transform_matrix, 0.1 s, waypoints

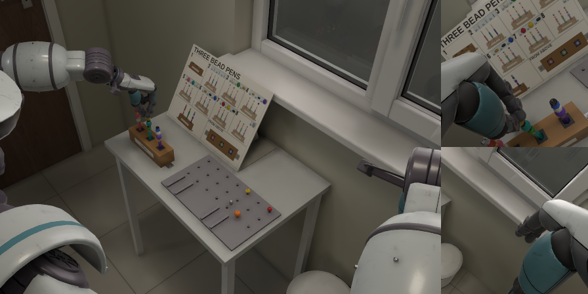R 594 -582 1176, -1 0 -100, 100 0 -1, 119, tips 21 -14 152, 30 130 154, 6 130 155. L 751 324 894, 4 -1 -100, -97 24 -4, 0, tips 16 -52 153, 31 -60 153, 9 -56 87. Base. Camera -16 -640 1823, 57 47 -67, 64 -77 0
right matrix: 0.000 1.000 -0.008 0.594 1.000 0.000 0.001 -0.582 0.001 -0.008 -1.000 1.176; gripper: 0.119; thumb: 0.021 -0.014 0.152; index: 0.030 0.130 0.154; middle: 0.006 0.130 0.155
left matrix: -0.241 -0.970 0.038 0.751 -0.971 0.241 -0.007 0.324 -0.003 -0.038 -0.999 0.894; gripper: 0.000; thumb: 0.016 -0.052 0.153; index: 0.031 -0.060 0.153; middle: 0.009 -0.056 0.087
base: 0.000 0.000 0.000

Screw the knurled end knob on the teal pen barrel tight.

right matrix: 0.001 1.000 0.000 0.594 1.000 -0.001 0.000 -0.582 0.000 0.000 -1.000 1.175
left matrix: -0.240 -0.970 0.046 0.752 -0.971 0.241 -0.001 0.324 -0.010 -0.045 -0.999 0.894; thumb: 0.009 -0.048 0.153; index: 0.036 -0.066 0.155
base: 0.000 -0.001 0.001
